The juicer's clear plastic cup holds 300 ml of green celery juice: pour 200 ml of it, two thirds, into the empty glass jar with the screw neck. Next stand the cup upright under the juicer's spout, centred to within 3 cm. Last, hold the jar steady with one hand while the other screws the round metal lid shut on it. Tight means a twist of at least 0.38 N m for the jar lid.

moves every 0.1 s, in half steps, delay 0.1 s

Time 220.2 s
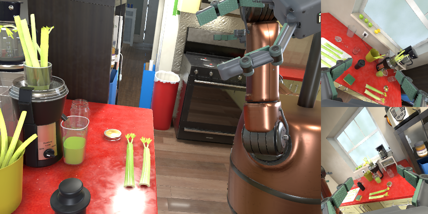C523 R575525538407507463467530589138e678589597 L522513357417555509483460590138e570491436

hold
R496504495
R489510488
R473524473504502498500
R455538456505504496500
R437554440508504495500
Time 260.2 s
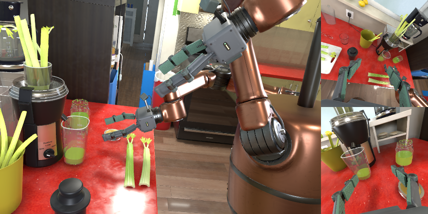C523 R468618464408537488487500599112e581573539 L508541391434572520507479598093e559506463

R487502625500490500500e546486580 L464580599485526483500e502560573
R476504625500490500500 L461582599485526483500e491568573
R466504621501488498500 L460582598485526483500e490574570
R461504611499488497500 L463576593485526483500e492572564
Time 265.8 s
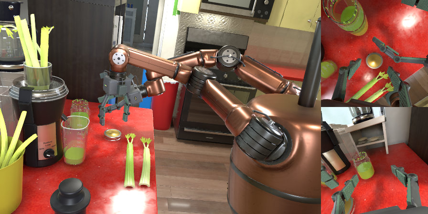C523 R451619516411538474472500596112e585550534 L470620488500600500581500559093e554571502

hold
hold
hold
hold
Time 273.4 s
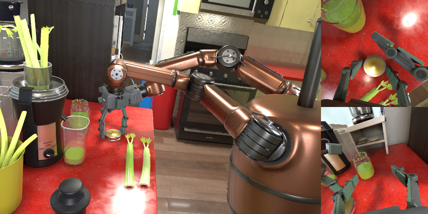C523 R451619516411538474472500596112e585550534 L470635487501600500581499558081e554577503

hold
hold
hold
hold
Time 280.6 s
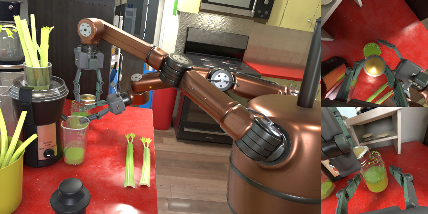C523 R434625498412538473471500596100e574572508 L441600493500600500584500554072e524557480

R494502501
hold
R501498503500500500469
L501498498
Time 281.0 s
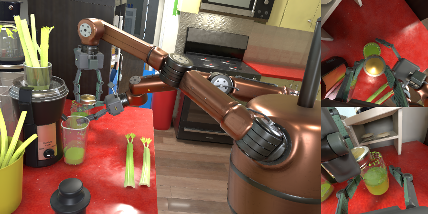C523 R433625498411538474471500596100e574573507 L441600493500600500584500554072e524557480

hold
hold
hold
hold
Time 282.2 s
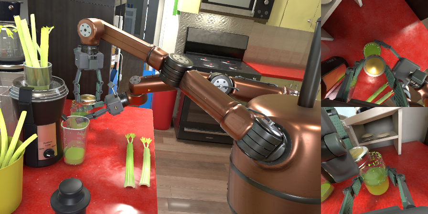C523 R433625498411538473471500596078e574573507 L441600493500600500584500554072e524557480

hold
hold
hold
hold
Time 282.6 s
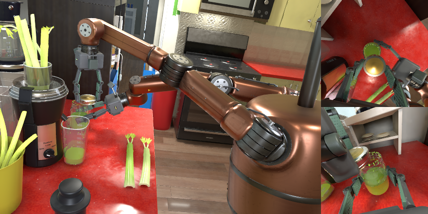C523 R433625498411538473471500596078e574573507 L441600493500600500584500554072e524557480

hold
hold
hold
hold
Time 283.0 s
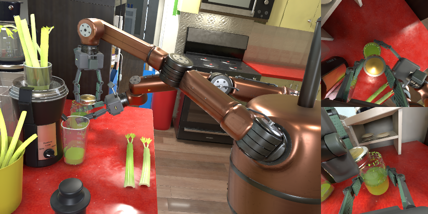C523 R433625498411538473471500596078e574573507 L441600493500600500584500554072e524557480

hold
hold
hold
hold
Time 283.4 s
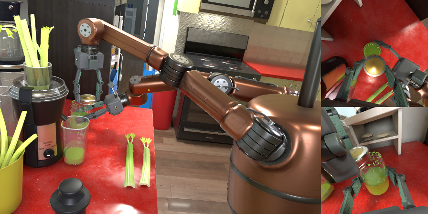C523 R433625498411538473471500596078e574573507 L441600493500600500584500554072e524557480

hold
hold
hold
hold
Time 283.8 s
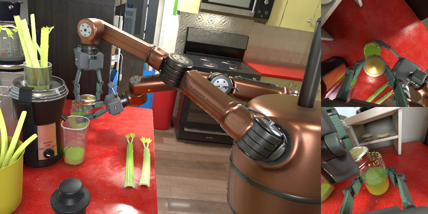C523 R433625498411538473471500596078e574573507 L441600493500600500584500554072e524557480

hold
hold
hold
hold
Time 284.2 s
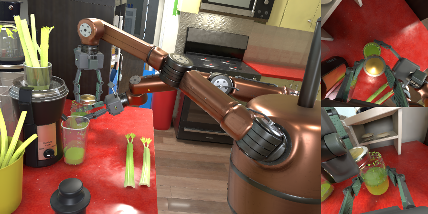C523 R433625498411538473471500596078e574573507 L441600493500600500584500554072e524557480

hold
hold
hold
hold
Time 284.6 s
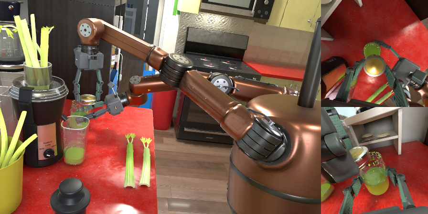C523 R433625498411538473471500596078e574573507 L441600493500600500584500554072e524557480

hold
hold
hold
hold
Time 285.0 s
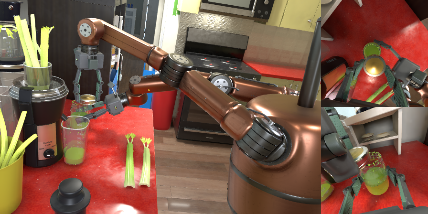C523 R433625498411538473471500596078e574573507 L441600493500600500584500554072e524557480

hold
hold
hold
hold
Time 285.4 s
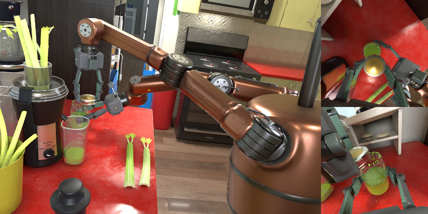C523 R433625498411538473471500596078e574573507 L441600493500600500584500554072e524557480

hold
hold
hold
hold
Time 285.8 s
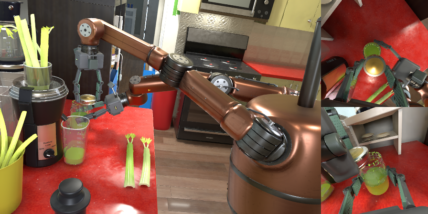C523 R433625498411538473471500596078e574573507 L441600493500600500584500554072e524557480

hold
hold
hold
hold
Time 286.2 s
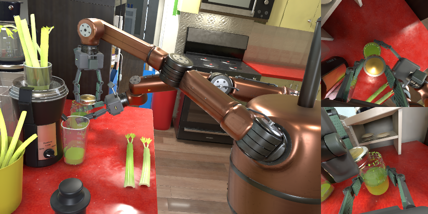C523 R433625498411538473471500596078e574573507 L441600493500600500584500554072e524557480

hold
hold
hold
hold
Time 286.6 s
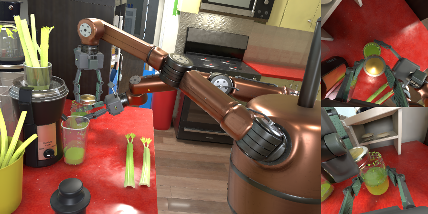C523 R433625498411538473471500596078e574573507 L441600493500600500584500554072e524557480

hold
hold
hold
hold
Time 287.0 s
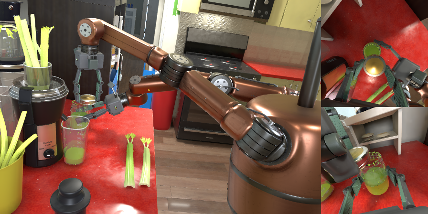C523 R433625498411538473471500596078e574573507 L441600493500600500584500554072e524557480

hold
hold
hold
hold
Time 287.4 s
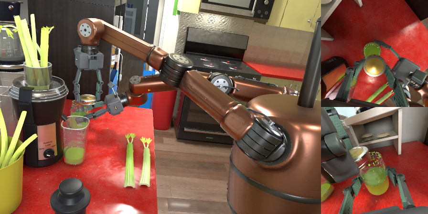C523 R433625498411538473471500596078e574573507 L441600493500600500584500554072e524557480

hold
hold
hold
hold
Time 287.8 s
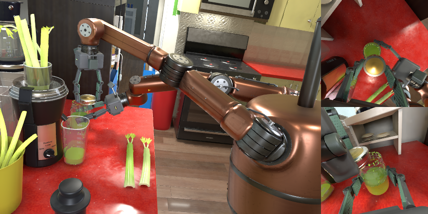C523 R433625498411538473471500596078e574573507 L441600493500600500584500554072e524557480

hold
hold
hold
hold
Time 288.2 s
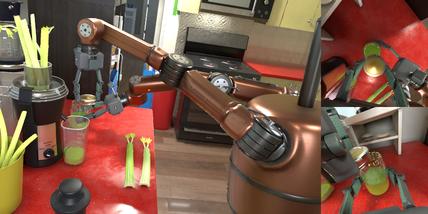C523 R433625498411538473471500596078e574573507 L441600493500600500584500554072e524557480

hold
hold
hold
hold
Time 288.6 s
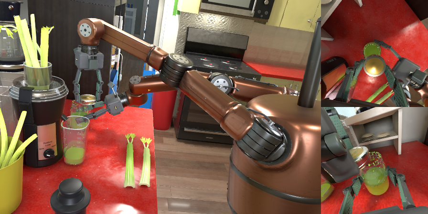C523 R433625498411538473471500596078e574573507 L441600493500600500584500554072e524557480

hold
hold
hold
hold
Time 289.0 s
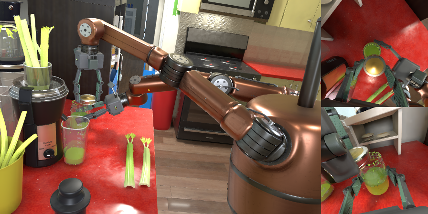C523 R433625498411538473471500596078e574573507 L441600493500600500584500554072e524557480

hold
hold
hold
hold
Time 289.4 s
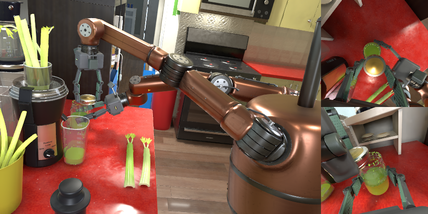C523 R433625498411538473471500596078e574573507 L441600493500600500584500554072e524557480

hold
hold
hold
hold
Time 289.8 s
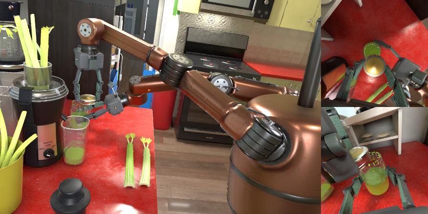C523 R433625498411538473471500596078e574573507 L441600493500600500584500554072e524557480

hold
hold
hold
hold
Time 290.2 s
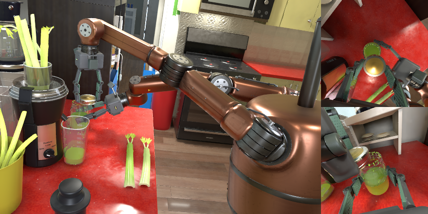C523 R433625498411538473471500596078e574573507 L441600493500600500584500554072e524557480

hold
hold
hold
hold
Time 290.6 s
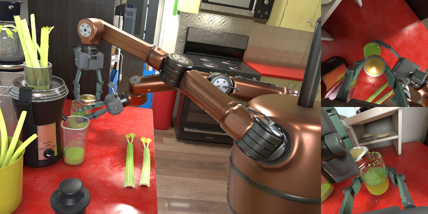C523 R433625498411538473471500596078e574573507 L441600493500600500584500554072e524557480

hold
hold
hold
hold
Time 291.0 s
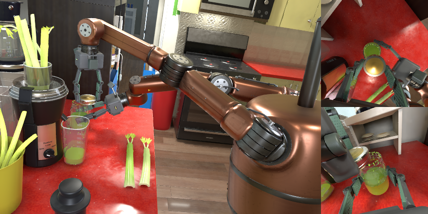C523 R433625498411538473471500596078e574573507 L441600493500600500584500554072e524557480

hold
R503496499
R504496498 L499498502
R512494496 L496500502
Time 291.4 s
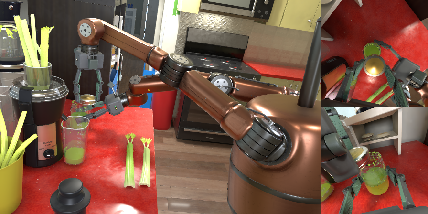C523 R433625498411538473471500596078e574573507 L441600493500600500584500554072e524557480

R521492490 L493500503
R529492485 L492502505
R533494483e513446539 L492502505
R530498484e511460538 L492504505
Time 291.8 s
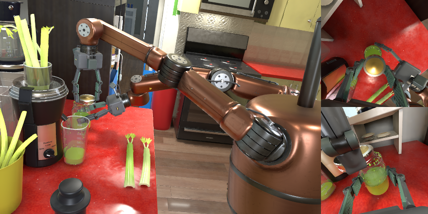C523 R435625497411538474472500596078e575568509 L440601493500600500584500554072e522557478

R523500486e509474534 L493506503
Re505486518 L496506502
R508500495 L500506500
hold
